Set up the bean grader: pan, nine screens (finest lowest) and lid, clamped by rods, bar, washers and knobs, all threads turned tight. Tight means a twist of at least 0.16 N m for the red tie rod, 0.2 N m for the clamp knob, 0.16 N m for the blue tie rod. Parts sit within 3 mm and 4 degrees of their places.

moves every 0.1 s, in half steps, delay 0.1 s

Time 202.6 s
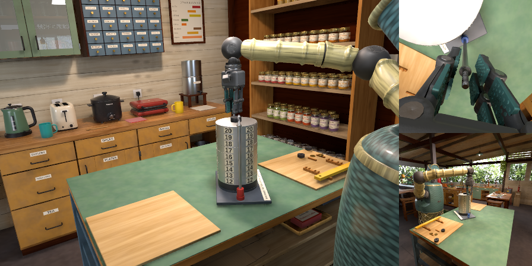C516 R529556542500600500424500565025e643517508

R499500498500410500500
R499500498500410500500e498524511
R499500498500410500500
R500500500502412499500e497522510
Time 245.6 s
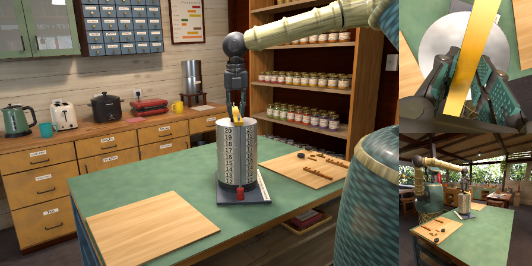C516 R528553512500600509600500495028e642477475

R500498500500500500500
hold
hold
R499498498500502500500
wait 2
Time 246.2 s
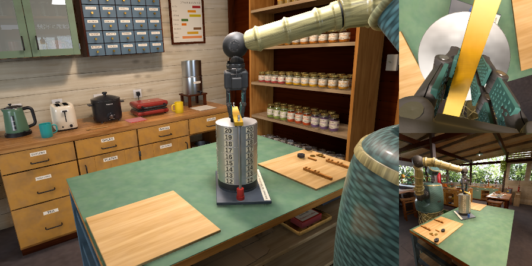C516 R528553512500600509600500495028e642477474

R499500498500500500514
hold
R499500498502502499500
hold
R498498501
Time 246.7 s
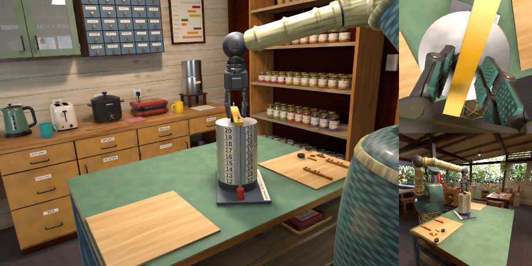C516 R528553512500600509600500494042e642477474

R501484502
R503466501500500500490
R515458506500498500500
R530466513498496501500
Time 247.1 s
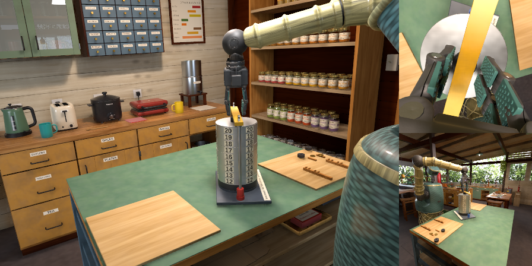C516 R528550512501600510600500494036e642476473

R553488526498492501500e554510515
R574510538498488501500e572520524
R586524542497488499500e578524524
R588528541497488499500e579526521
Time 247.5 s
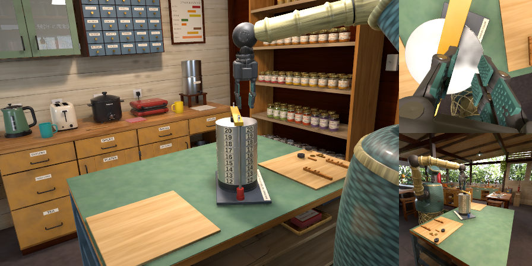C516 R539547517499600509600501500032e653478475

R585532543497486499500e577530522
R585534545499486498500e577532520
R586536546499488498500e574534519
R585538545497488499500e571536516
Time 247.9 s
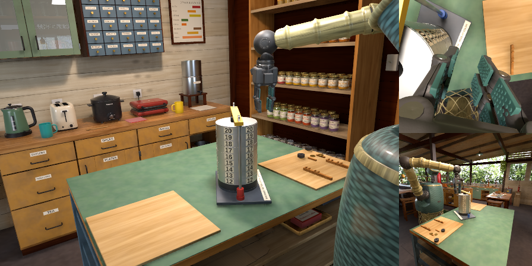C516 R559554527499600507599500510032e670484480

R583540543497486499500e568540514
R581542544497486499500e566540513
R580544547499488498500e562542514
R580546547499488498500e560542513
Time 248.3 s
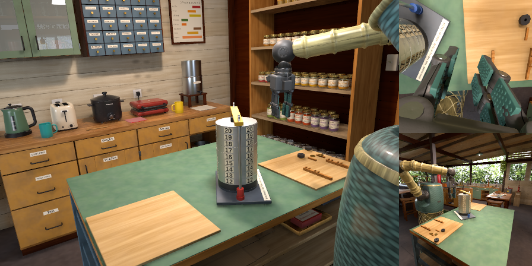C516 R577563537498600505598501520032e686493483

R577548545497488499500e556544510
R575550546497488499500e554544509
R575552546499488498500e549544508
R573554545499488498500e547544507
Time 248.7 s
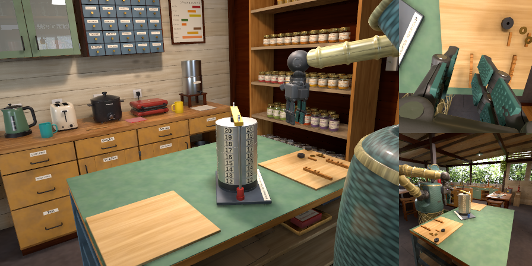C516 R595574547498600503596501529032e699503486

R571556545499488498500e543544508
R569556548499488498500e539544508
R569560546499488498500e536544507
R567560547499488498500e532544508
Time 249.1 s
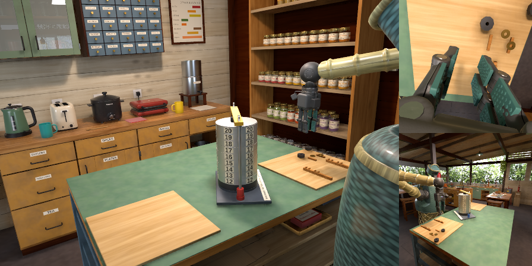C516 R611586558499600502592500538032e709513488

R567562547499488498500
R564564545499488498500
R561564542499488498500
R556566540500490500500e520540508
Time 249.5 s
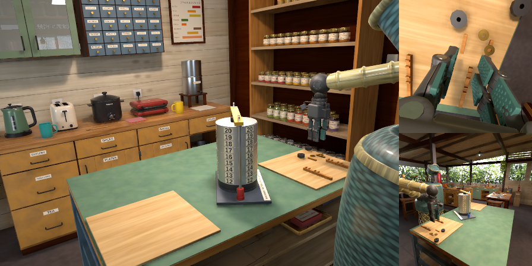C516 R626600568500600500588500547032e715522490

R540558529502494499500e514536510
R520548514502496499500e507524508
R503528503e500512506
R499508498
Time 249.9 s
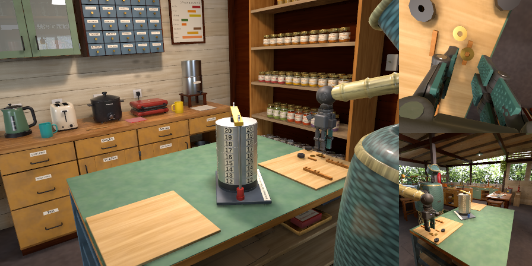C516 R635613574500600500585500552032e718530491

R499500498
hold
hold
R500506494
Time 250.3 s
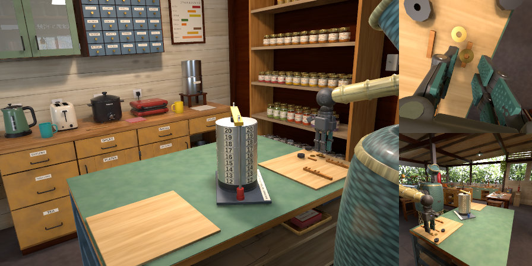C516 R635615574500600500585500552032e718530491

R502518487
R502528489
R500530494
R499522498
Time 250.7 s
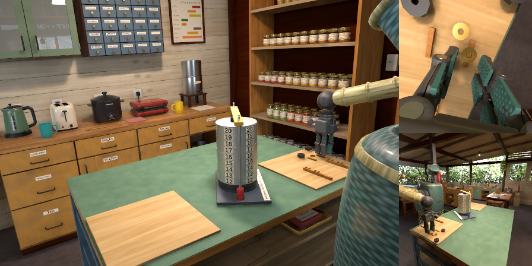C516 R636619573500600501585500552032e719531491

R499508498
hold
R499498498500500500485
hold
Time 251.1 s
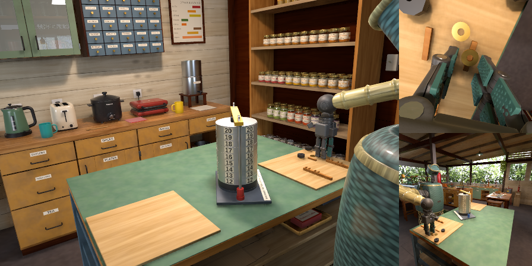C516 R636621573500600500585500552032e719532492

hold
hold
hold
hold
R497476499
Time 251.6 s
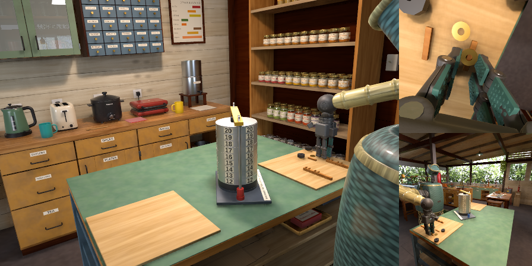C516 R636621572500600500585500552023e719532492

R493450498e500488494
R477426493499496498500e490478495
R456416490499492498500e477466500
R437416484499488498500e463458504
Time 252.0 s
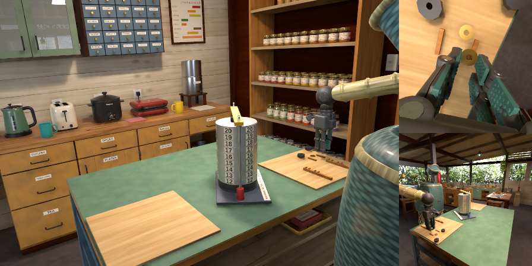C516 R632610572500600500584500554023e718529491

R425422479500486500500e456458507
R421426481500486500500e451460506
R421424481498486501500e448460508
R421426481498486501500e448462508
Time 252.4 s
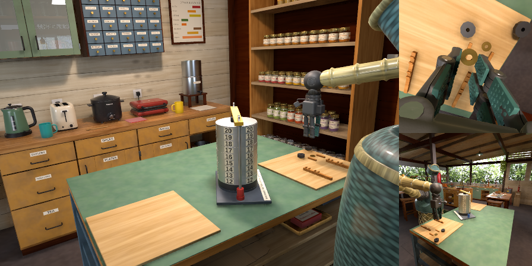C516 R616592568500600500578500562023e709520492

R421426481500486500500e447462506
R419428479500486500500e444462504
R419428479500486500500e442464503
R416430478500484500500e440466504
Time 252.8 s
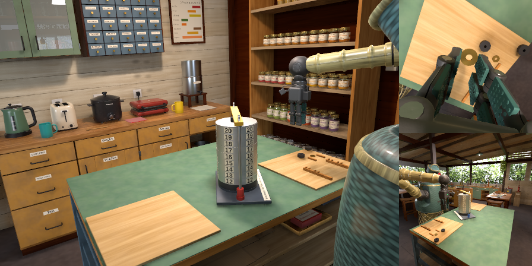C516 R599576564500600500571500570023e697511493

R414434477500484500500e437468503
R411436476501484502500e433470502
R411440474500484500500e433472502
R411442474500484500500e429474501
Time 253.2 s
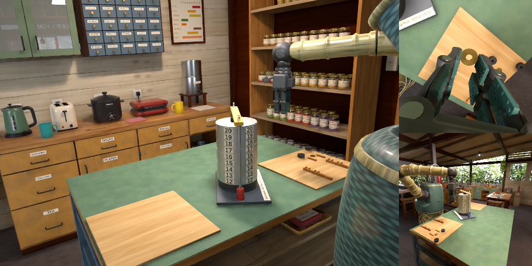C516 R580562559500600500562500578023e683504494

R409446474500484500500e426476500
R407450471501484502500e426480500
R407452471501482502500e423480497
R405454469500482500500e418482496
